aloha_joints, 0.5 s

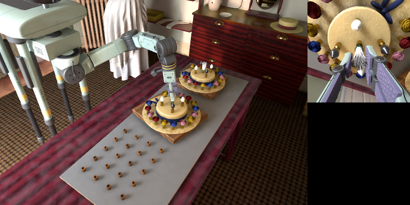R joints -70 103 73 97 -97 -100 -57, 727 183 973, 15 8 -99, -47 88 0, 23. Torso joints 601. Base. Camera 1152 -604 1639, -44 64 -63, 82 57 1
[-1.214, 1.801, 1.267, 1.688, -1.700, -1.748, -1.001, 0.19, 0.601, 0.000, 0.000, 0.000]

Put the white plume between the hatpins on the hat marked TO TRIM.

[-1.221, 1.799, 1.289, 1.703, -1.698, -1.724, -1.006, 0.15, 0.601, 0.000, 0.000, 0.000]
